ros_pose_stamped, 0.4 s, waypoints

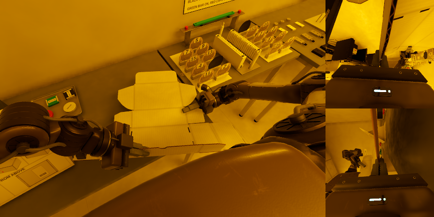R 398 -297 85, 11 99 -4, 3 -4 -100, 3. L 278 -61 205, -24 -62 -74, 91 -41 4, 3. Base. Camera 117 -36 668, 48 -26 -83, -47 -88 0
right_pose: {position: {x: 0.3985, y: -0.2967, z: 0.0853}, orientation: {x: -0.720, y: 0.028, z: -0.050, w: 0.692}}
right_gripper: {position: 0.0026}
left_pose: {position: {x: 0.2775, y: -0.0608, z: 0.2050}, orientation: {x: 0.786, y: 0.503, z: -0.291, w: 0.211}}
left_gripper: {position: 0.0026}
base: {forward: 0.0000, left: 0.0000, turn_left: 0.000}

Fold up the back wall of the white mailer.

right_pose: {position: {x: 0.4104, y: -0.3005, z: 0.0759}, orientation: {x: -0.752, y: -0.137, z: -0.210, w: 0.610}}
right_gripper: {position: 0.0000}
left_pose: {position: {x: 0.2795, y: -0.0611, z: 0.1285}, orientation: {x: 0.800, y: 0.473, z: -0.244, w: 0.278}}
left_gripper: {position: 0.0001}
